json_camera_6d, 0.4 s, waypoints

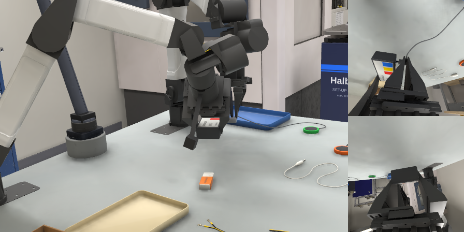R 80 30 1044, 18 47 86, -98 1 21, 52. L 147 -3 1123, 1 100 5, 97 1 -24, 6. Camera 392, -7 -96 -27
{"right": {"position": [0.080, 0.030, 1.044], "rotation": [-0.093, 0.881, -0.463, -0.978, 0.005, 0.207], "gripper": 0.052}, "left": {"position": [0.147, -0.003, 1.123], "rotation": [0.240, -0.047, 0.970, 0.971, 0.006, -0.240], "gripper": 0.006}}

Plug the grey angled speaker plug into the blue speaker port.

{"right": {"position": [0.079, 0.032, 1.041], "rotation": [-0.102, 0.879, -0.466, -0.978, -0.004, 0.208], "gripper": 0.041}, "left": {"position": [0.146, 0.000, 1.122], "rotation": [0.252, -0.045, 0.967, 0.968, 0.006, -0.252], "gripper": 0.000}}
